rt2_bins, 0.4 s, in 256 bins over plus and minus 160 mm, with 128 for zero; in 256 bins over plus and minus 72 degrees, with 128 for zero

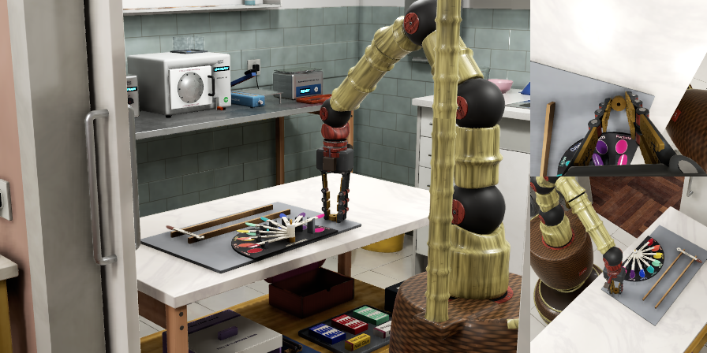R 528 -50 31, 0 0 -100, -91 -41 0, 28. Camera -992 1401 648, 76 -61 -24, -63 -78 -1

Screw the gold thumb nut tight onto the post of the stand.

0 128 129 135 128 128 128 212
